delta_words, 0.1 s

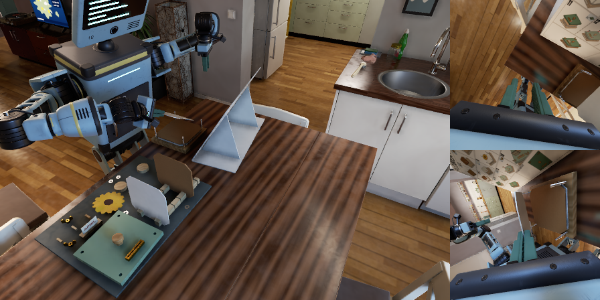R -255 598 976, 40 51 76, -24 86 -45, 1. L -93 564 1337, 1 100 -1, -17 -1 -99, 29. Base. Camera 780, 0 63 78, 100 0 0

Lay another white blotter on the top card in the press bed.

R right 13 down 19 away 20 tipaway 3 tipright 2 close 1 L right 0 B500500500
